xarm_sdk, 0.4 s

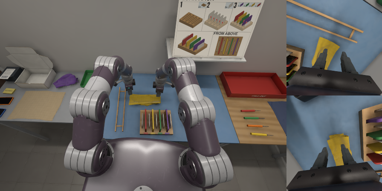R 548 -64 899, 7 0 -100, -100 0 -7, 44. L 544 148 906, 5 -1 -100, 96 26 5, 44. Base. Head 5 57. Camera 14 6 1678, 54 4 -84, 8 -100 0
right.set_servo_cartesian([548.0, -63.7, 899.4, -176.2, 0.1, -90.2])
right.set_gripper_position(393)
left.set_servo_cartesian([543.9, 148.4, 905.8, 177.2, 1.2, 105.1])
left.set_gripper_position(401)
base.move(0.0, 0.0, 0.0)
head.move(4.6, 57.2)

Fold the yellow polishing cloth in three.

right.set_servo_cartesian([547.8, -59.6, 898.4, -176.3, 0.1, -90.2])
left.set_servo_cartesian([547.7, 140.6, 901.7, 177.8, 0.2, 90.5])
base.move(0.0, -0.1, 0.0)
head.move(4.7, 57.2)
